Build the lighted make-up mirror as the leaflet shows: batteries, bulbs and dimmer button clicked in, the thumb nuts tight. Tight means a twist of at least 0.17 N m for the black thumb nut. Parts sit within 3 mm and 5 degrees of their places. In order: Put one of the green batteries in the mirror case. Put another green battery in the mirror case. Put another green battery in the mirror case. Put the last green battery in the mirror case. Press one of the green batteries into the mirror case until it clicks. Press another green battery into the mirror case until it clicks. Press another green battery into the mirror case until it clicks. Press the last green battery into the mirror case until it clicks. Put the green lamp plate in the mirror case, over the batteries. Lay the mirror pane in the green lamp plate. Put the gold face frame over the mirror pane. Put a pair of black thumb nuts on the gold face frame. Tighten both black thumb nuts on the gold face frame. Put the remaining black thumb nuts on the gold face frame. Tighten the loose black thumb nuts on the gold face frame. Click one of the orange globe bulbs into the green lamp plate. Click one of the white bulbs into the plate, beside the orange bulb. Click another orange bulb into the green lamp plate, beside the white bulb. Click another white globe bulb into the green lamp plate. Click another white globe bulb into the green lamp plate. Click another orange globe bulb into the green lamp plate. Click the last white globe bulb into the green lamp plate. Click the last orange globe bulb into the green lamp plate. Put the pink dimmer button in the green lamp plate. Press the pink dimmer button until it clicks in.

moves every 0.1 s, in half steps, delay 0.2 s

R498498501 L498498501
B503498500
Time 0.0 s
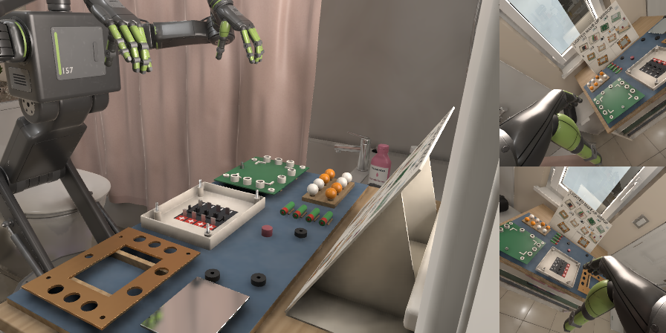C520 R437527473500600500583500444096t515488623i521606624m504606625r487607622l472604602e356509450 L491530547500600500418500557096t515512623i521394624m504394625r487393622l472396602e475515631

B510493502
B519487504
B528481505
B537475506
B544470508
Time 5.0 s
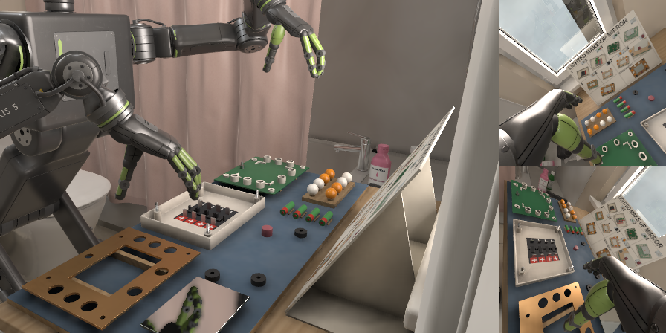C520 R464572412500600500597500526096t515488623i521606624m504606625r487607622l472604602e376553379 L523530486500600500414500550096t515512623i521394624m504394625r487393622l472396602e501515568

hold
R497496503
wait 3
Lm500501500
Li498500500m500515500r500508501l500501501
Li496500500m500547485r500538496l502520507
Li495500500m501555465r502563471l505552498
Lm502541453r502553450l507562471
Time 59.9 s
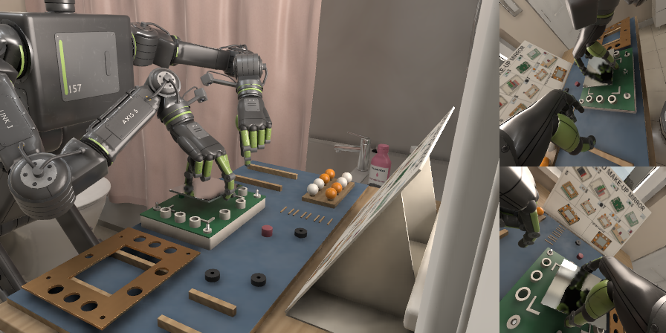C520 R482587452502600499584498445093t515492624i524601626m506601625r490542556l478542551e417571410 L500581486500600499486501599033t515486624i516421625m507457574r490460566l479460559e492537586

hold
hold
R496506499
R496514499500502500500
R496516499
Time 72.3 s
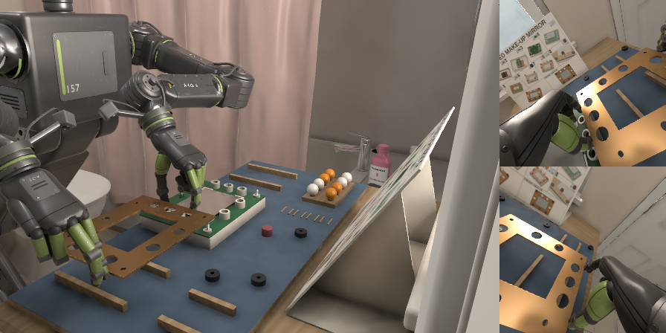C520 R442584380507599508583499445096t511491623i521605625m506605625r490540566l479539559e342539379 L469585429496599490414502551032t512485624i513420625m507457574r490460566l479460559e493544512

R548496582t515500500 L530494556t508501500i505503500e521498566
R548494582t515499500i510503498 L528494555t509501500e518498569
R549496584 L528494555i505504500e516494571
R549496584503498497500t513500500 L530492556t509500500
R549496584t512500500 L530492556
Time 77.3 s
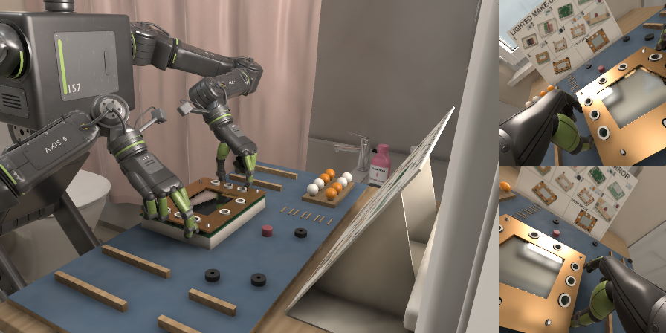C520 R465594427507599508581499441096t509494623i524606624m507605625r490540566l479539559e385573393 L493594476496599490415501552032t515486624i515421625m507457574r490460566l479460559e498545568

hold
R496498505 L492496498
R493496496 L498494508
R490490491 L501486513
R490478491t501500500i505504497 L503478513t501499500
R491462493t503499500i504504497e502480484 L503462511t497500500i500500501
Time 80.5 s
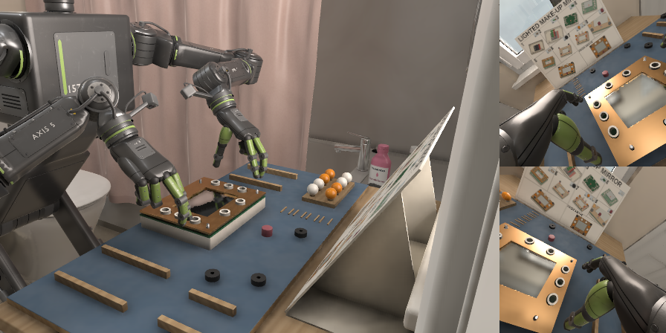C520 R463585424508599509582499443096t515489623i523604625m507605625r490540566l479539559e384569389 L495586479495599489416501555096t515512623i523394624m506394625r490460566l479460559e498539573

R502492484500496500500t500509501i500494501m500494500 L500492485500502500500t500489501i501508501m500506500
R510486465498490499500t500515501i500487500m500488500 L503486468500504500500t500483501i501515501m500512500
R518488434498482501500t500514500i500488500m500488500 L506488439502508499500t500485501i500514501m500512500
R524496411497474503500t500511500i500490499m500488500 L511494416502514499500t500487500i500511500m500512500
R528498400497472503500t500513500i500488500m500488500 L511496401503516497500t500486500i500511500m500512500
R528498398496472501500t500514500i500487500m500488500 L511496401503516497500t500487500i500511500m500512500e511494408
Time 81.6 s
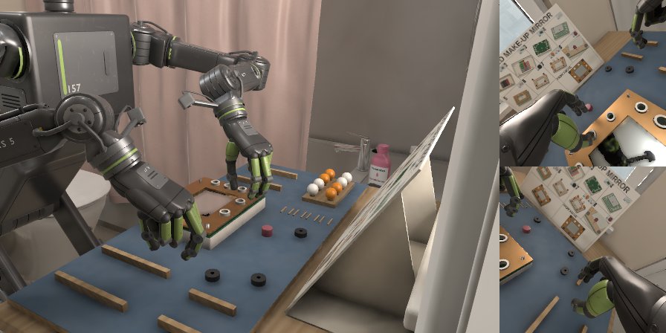C520 R475584383501600506598500480037t515522624i523573625m507574625r490540566l479539559e377555380 L499584440496600496429500571037t515479624i524428626m506426625r490460566l479460559e502538536

R529498402494470498500t501513497i500492499m500491498r500500497l500500498 L512496404501516498500t500491499i499506499m500505499r500499498l500500499e477488411
R529498402494472500500t500502500i500499500m500499500r500501500l501500500 L511496406501516496500t500497499i500503499m500502499r500499500l500501500
R527500408494472500500t499496501m500501501r500500501l500500501 L513496408501514496500t500501500i500499500m500501500
R522514421496476501500 L512498412501514496500r500500501
R518530434496480499500 L512498418499514496500
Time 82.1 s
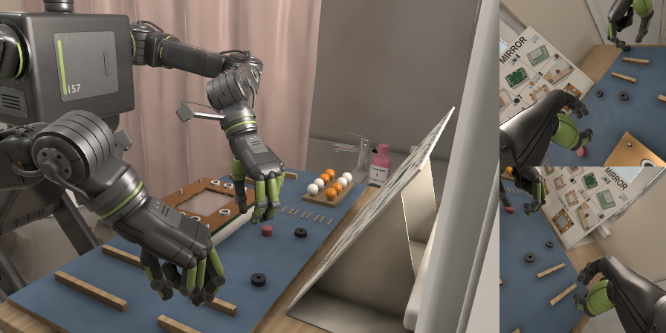C520 R483584356500600502600500507029t515526624i523570625m507571625r490540565l479539559e392550380 L502584413497600499441499581029t515475624i524431625m506430625r490459566l478461559e494536511

R512540456496486499500t500499500 L511510424499512496500
R503542480 L510532434501510496500
R497532495 L506546454501508498500
R496514501 L503544482
R499500504 L500530500
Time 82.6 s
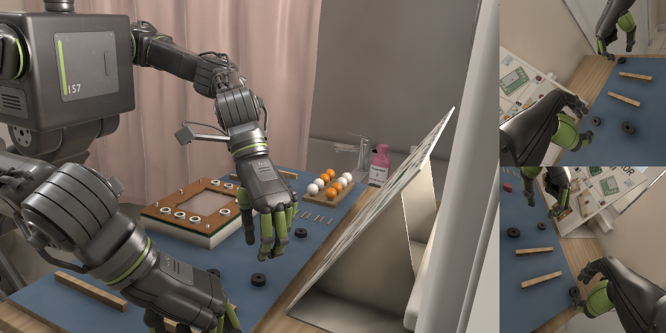C520 R486593345500600501599500517033t515523624i523571625m507571625r490540566l478539560e404546384 L505589394499600501449499586033t515477624i524429625m506429625r490459566l478461559e481536493

L501512504
hold
hold
hold
hold
L498496506
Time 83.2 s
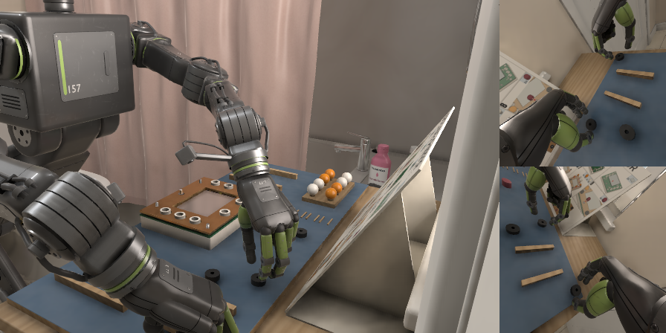C520 R486594345500600500599500517033t515523624i523571625m507571625r490540566l478539560e404547384 L505595392499600500450499587033t515477624i524429625m506429625r490459566l478461559e476538488

R498494506 L500496508
hold
hold
hold
R499508502 L495508503
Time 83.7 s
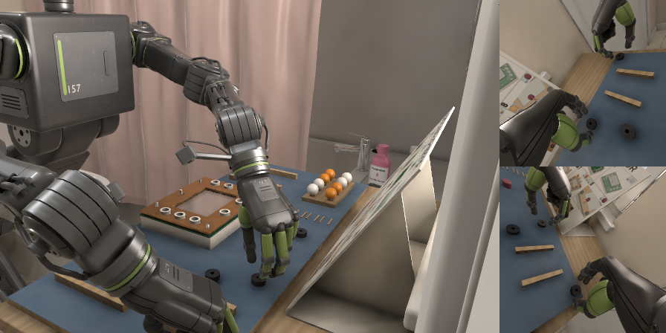C520 R486594345500600500599500517033t515523624i523571625m507571625r490540566l478539560e404547384 L505594393499600500450500587033t515477624i524429625m506429625r490459566l478461559e476538489

R501518502 L495518503499500498500
R501520502498498499500 L495522503
R499516502 L499518504
R499508504 L498510506
hold
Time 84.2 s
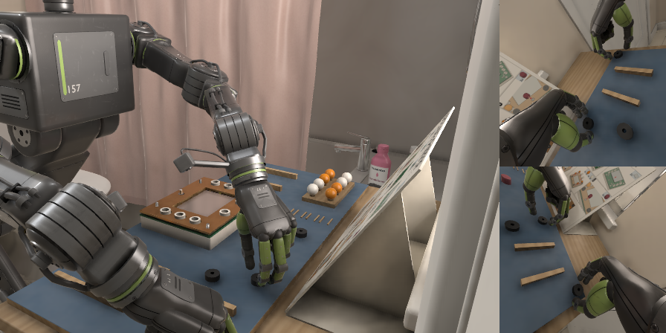C520 R487598345500600500598500518033t515523624i523571625m507571625r490540566l478539560e405548385 L505599392500600500450500587033t515477624i524429625m506429625r490459566l478461559e475541488

hold
R497498503t500505500i500495500m500495500 Lt500495500i500505500m500505500
R497498503i500491500
Rt500505500i500496500m500495500 Li500505500m500505500
Rt500504500i500496500m500495500 Lt500496500i500505500m500505500
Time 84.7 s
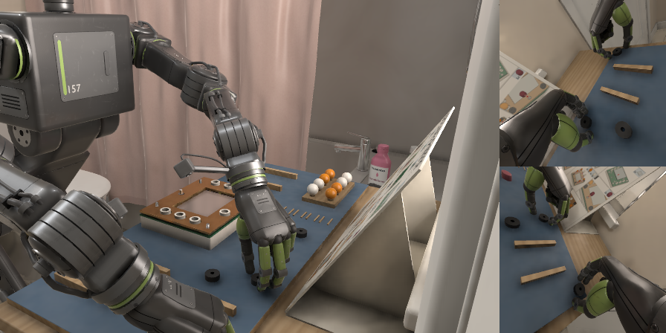C520 R487599345500600500598500518031t515524624i523570625m507570625r490540566l478539560e406548386 L505600393500600500450500587031t515476624i524430625m506430625r490459566l478461559e475541489

Rt500504500i500498500m500495500
Rt500503499i500498500m500498499 L497498503t500496500
Rt501512497i499495499m499496498r500500498l501500498 Lt500493498i499504499m500503499r500500499
Rt502520493i499491497m499492496r500500497 Lt501485495i499508497m500506497r500500497l501499498
Rt502521492i499490496m499491496l501500497 Lt502479492i498511496m500510495l501499497
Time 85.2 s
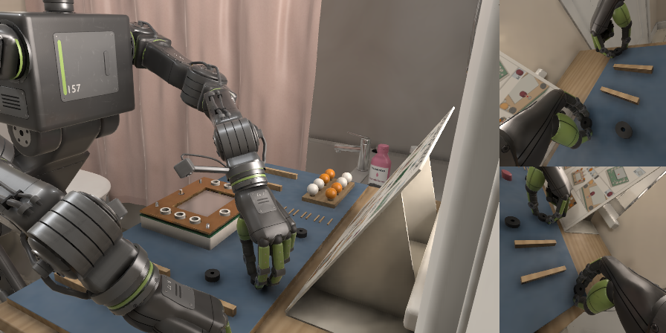C520 R487599345500600500598500518020t515529625i524563625m507563625r490540566l478539560e405548386 L505600392500600500450500587020t515471625i524437626m506437625r490459566l478461559e475541488

Rt502521493i499488496m500489496r500500497 Lr500500497
R499492504r500500497l501500497 L499492504t502480493i498512496m499510496r500500497l501500498
R498474506t501513496i498492498m500492497r500500497 L498474506r500500497l500500498
R496454507500498500500i498493498r500500497l500500498 L495452509r500500497l500500498
R493438519500484500500r500500497l500500498 L491434526499496502500r500500497l500500498e542470534
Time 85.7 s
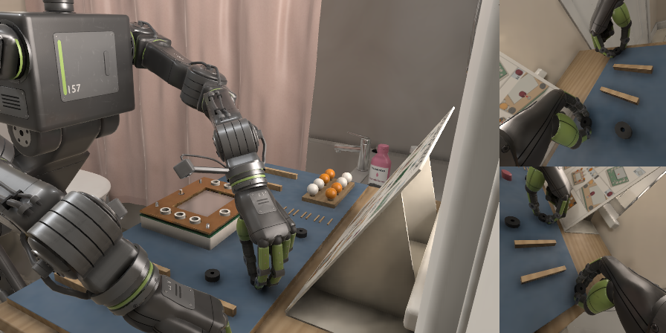C520 R487599345500600500598500518016t515532624i524562625m506563625r490540562l479539556e405548385 L505600392500600500450500587016t515469623i523437625m506438624r490459562l479461556e475541488

R489434534500470500500l500500498 L481428547499492502500e558466551
R485446556498448499500 L474448572499490504500r500499497l500499498
R475466574498426499500t502517494i499491497m500491496r499501499l500501499 L467474590498488506500
R473482584499414498500t502520494i498490497m500490496l500501499 L464490602498486506500
R471492590499412498500t502521493i498489497m500489496 L461498603496484505500r499499499l500499499
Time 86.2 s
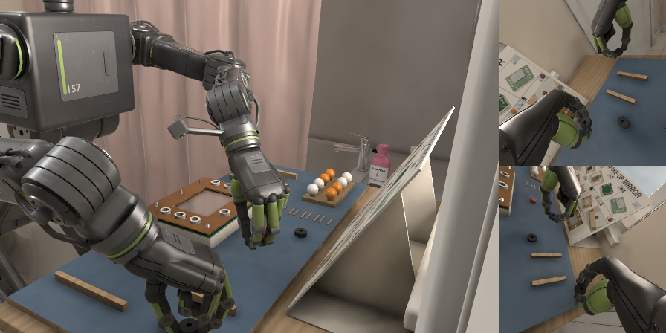C520 R485585352500600499592500540017t515531624i524562625m506563625r491540558l479539553e403545383 L501585401499600499446501584016t515469624i523437625m505439624r490459558l479460553e488535501

R471498590499410498500r500501499l500501499e518500509 L459500603496484505500e534508582
R471498590501410498500t502520493 L459500605499484504500
R472498588501410498500t502519494i499490497m499490496r500502499l500501499 L461500605499484504500
R472498588501410498500t502517495i499491497m499491496e522498512 L461502605498484506500
R474498588501410496500t502516495i499492497e518482503 L461500603498484506500
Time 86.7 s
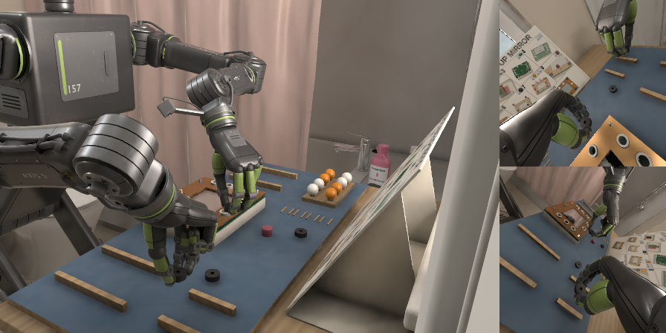C520 R478583374504600498534501594016t515531624i523562625m507563625r490541557l478541551e406545385 L492584428497600495435501576016t515469624i523437625m505439624r490458556l478459551e499537524

R472498588503410497500t502515495i498493497m499492496e516472500 L459500603499484504500
R472498588502410499500t502514496m500493497e520468503 L459500603497484503500
R474498588502410499500t502516495m500492497e526460505 L459500603496486505500
R474500588504410499500t502520493i499491497m500491496e531454508 L462500601498486506500i498513496m500508497r500499499
R474500588504410499500t502521493i499490497m499490496e534448513 L463502598499486504500
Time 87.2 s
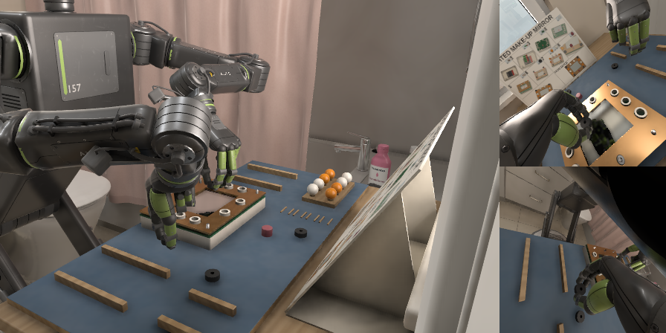C520 R471583397507600503453501588017t515531624i523562625m506563625r490543556l478542551e410541386 L481584455494599491424501565016t515469624i523437625m505439624r490458556l478459551e502540545

R474498588504412499500e542442520 L471508575499488502500
R474498586504412499500t503521493e548438528 L481516545499492502500
R475498584506412502500t503520493e551438535 L491514518
R475498584506412502500e552442545 L496504505
R475498582504414501500e549458549
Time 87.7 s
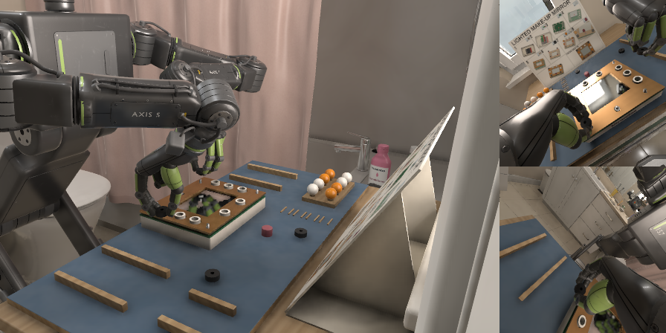C520 R464583421503599510403501523016t515531624i524562625m506563625r490543556l478542551e419527389 L474586477493599488417501556016t515469624i523437625m505439625r490457556l478459551e500543560

R476498580504418501500e546480550
R482506559504440501500e533494538
R489516534502466501500 L498500499
R494516513502486501500t502517494i498491497m500491496
Rt501512496i498493498m500493498
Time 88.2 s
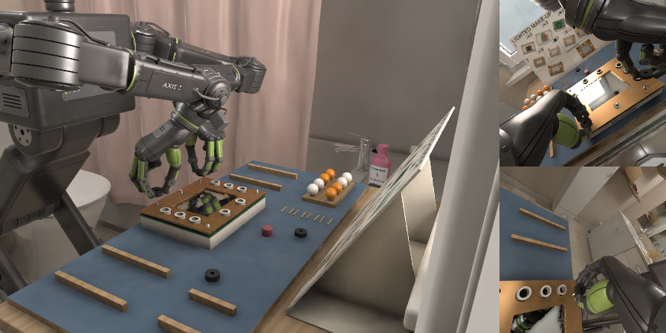C520 R457584442493599511413500451016t515531624i524562625m506563625r490543556l478542551e431517401 L474587478492599488417500556016t515469624i523437625m505439625r490457556l478459551e500543561

R498500499500500500500
Rt502514496
Rm500493497
hold
R497498497
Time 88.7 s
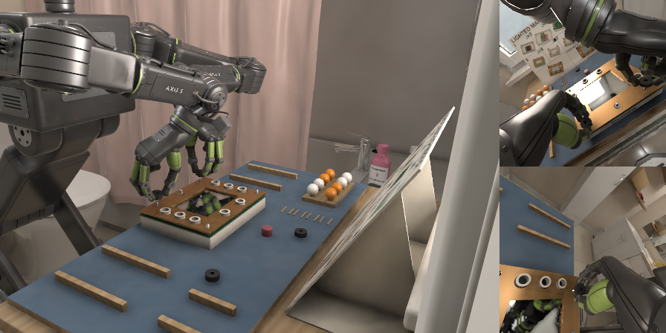C520 R457586444492599511416500445017t515531624i523562625m506563625r490543556l478542551e433518403 L474587477492599488417500556016t515469624i523437625m505439625r490457556l478459551e500543561

R497500495 L497500497
L497500495
L499498498
hold
hold
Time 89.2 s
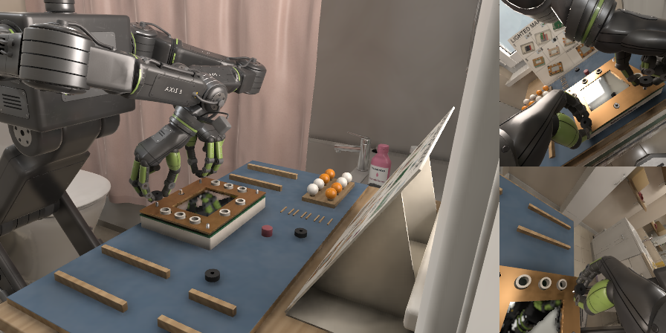C520 R457587443492599511416500446017t515531624i523562625m506563625r490543556l478542551e432519403 L473587477492599488417500556016t515469624i523437625m505439625r490457556l478459551e500544560

R498502499 L498500499
R500508500 L500502500500502500500
R500510500 L500504500
R498506501 L498504499
R495502503 L497504497
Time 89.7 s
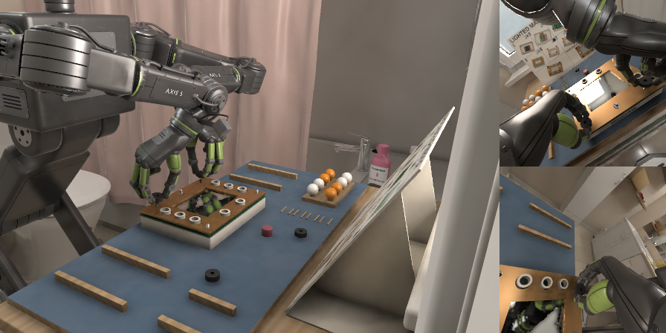C520 R457588443492599511416500446017t515531624i523562625m506563625r490543556l478542551e432519403 L474587477492599488418500557016t515469624i523437625m505439625r490457556l478459551e500544561

R495500503 L495502495
R495500505499500498500 L495500495501500498500
R495500505497500497500 L493498494503500497500
R495500505493500494500t500516495i499492497 L493500496508500494500
R495502505488500491500t500518494i499491497m500492497 L495502496513500491500
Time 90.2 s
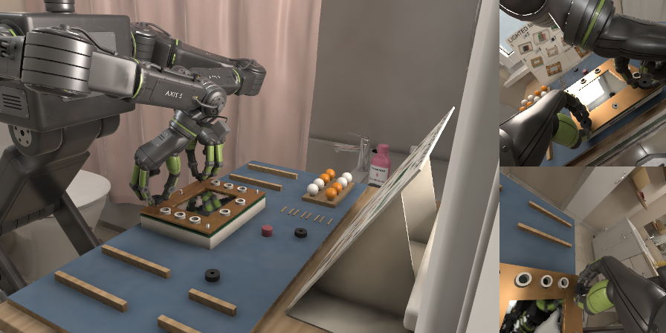C520 R456589444493599510416500446017t516530624i523562625m506563625r490543556l478542551e433520403 L473589476493599489418500557016t514469624i523437625m505438625r490457556l478459551e500545559

R496504505486500490500t501520493i499490496m499491496 L497502497515500492500
R497504503488500492500t502521493m499490496 L498502499513500491500
Ri498490497 L498502501
R498500501
hold
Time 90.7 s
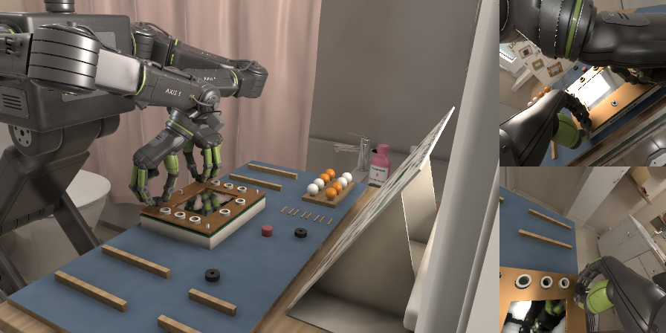C520 R456590444500600500416500446016t515531624i524561625m506563625r490543556l478542551e434519405 L473590476500600500418500557016t514469624i523438625m505438625r490457556l478459551e501545551

Lt502481494m501507498
R498500501500504500500 L498498499502504501500e502490501
R495500503500524500500t501518494m500491496 L498498501502524501500t502483495i499511496e502480523
R495498503500548500500 L498498501500548500500t502484495m500506497
R495498503500576500500t501517495i499491497m500492497e482508476 L495498503500574500500i499510497
R495498503500596500500i499492497 L495498503500594500500t502485496i498509497m499505498
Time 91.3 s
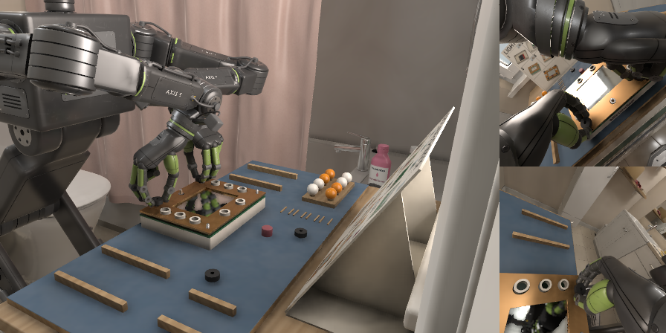C520 R456590444500600500408500461016t515531624i523561625m506563625r490543556l478542551e433520404 L473590476500600500429500570016t514469624i524438625m507438625r490457556l478459551e501541556

R495498503500598500500t501516495 L495498503499598502500e490446574
R496498501501590498500m499493497 L496498501499592502500i498510497m500506498
R496498501501584498500e458506457 L498498501499582502500e499452520
R496498501500578500500 L498498501499576502500
R498496501502572501500 L498498501500572500500
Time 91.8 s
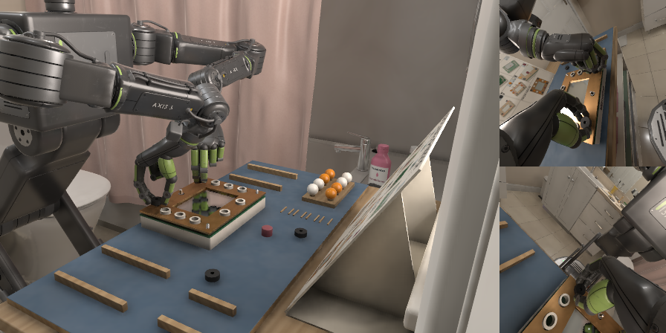C520 R456590444500600499407501536016t514530624i524561625m506562625r490543556l478542551e426522396 L473590476500600501498499600017t514469624i523437625m506438625r490457556l478459551e500531571

R498496501502572501500i498494498e452500462 L498496501500572500500
R497496503500574500500t502514496i499495499m500495498 L498496499500574500500t503487496e507518473
R497496503498576499500t503516495i499494498m500494497 L498498499500578500500e507544467
R498496501501584498500t503517495 L498498501500588500500t501488496i499509497m499504498
R498496501501596498500e425482463 L498496501500598500500
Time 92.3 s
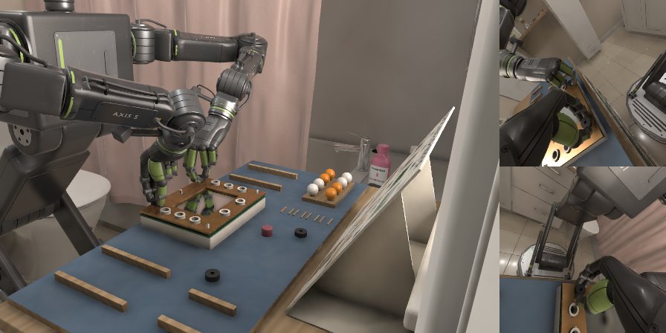C520 R456590444500600499458501591017t514530624i524561625m506562625r490543556l478542551e410522383 L474590476500600500567500574017t516470624i523437625m507438625r490457556l478459551e501530566

R498496501500600500500 L498496501500600500500
R498496501498596499500e443462480 L498496501500596500500t501485496i499510497m500505499
R498496501498584499500e463444492 L498496501500584500500t501484495m500505498
R499496502501566498500 L498496501501566498500
R499496504501554498500 L499496502501554498500t501485495m500504498
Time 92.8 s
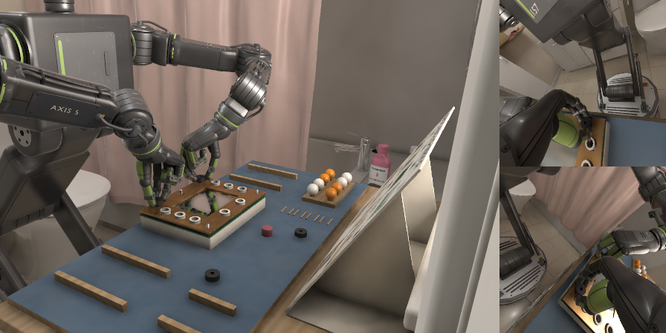C520 R456590444500600499535501593016t514531624i524561625m506564625r490543556l478542551e396516377 L473589476499600500600501504017t515470624i524438625m506439625r490457556l478459551e503533549

R497496503500550500500t503513496i498493498m500493498e497472503 L499496502501550498500e499488452
R497496503499550502500t503514496m500492498e489510495 L499496502500550500500
R497498503500556500500t504515495e478556483 L498496501500556500500e495484449
R498498501498564499500i499492498m500491497e476588483 L498496501501562498500
R498498499498572499500 L498496501501568498500
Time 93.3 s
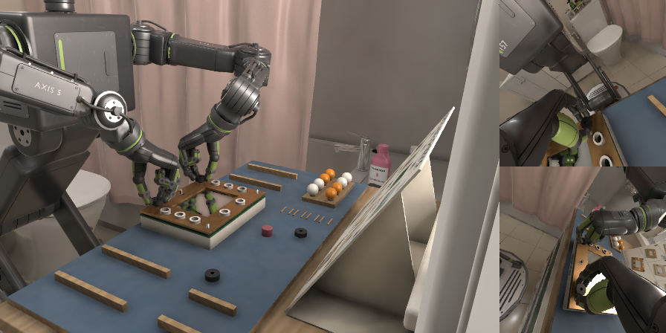C520 R456590444499600500576501565017t514531624i523562625m507564625r490543556l478542551e392508377 L473590476499600500589501454016t515470624i524438625m506439625r490457556l478459551e503532535

R498498499498584499500 L498496499500580500500e486462438
R499496502500596500500 L498496499500592500500t501484495e483428435
R499496502500594500500 L498496499501590498500e482440445
R499496502498582499500e574544531 L498496501501580498500
R499496502498562499500 L499496502500560500500
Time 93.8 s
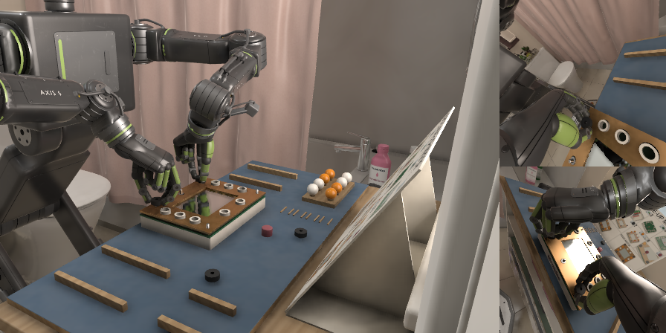C520 R456590444500600501600500496016t515531624i524562625m507564626r490543556l478542551e394526376 L473590476500600500535500406016t516469624i524437626m506438625r490457556l478459551e499523520

R498496501498542501500 L499496502498540499500i497511496m500505498
R498496501498524501500t503514496i498492497m499492497 L498496501498522499500
hold
hold
R498494501499484502500t502513496i499492497m499493497 L498496499500484500500t501487496i499510497
